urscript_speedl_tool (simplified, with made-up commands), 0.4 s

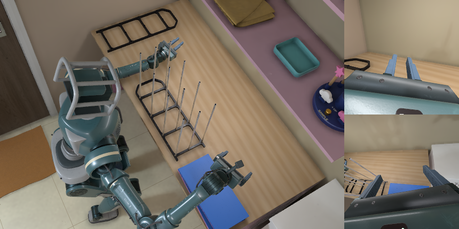R 356 1282 516, 58 57 58, 71 0 -71, 110. L 176 1611 1396, 71 -8 70, 70 15 -70, 26. Base. Camera 1728, 7 87 49, 100 -8 0

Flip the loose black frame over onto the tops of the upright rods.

right: speedl(in_tool([0.000, 0.000, 0.000, 0.00, 0.00, 0.00]), a=5)
right: rq_move(0)
left: speedl(in_tool([-0.091, -0.205, -0.061, 0.98, -0.53, -0.16]), a=5)
left: rq_move(195)
set_base([0.000, 0.000, 0.000])
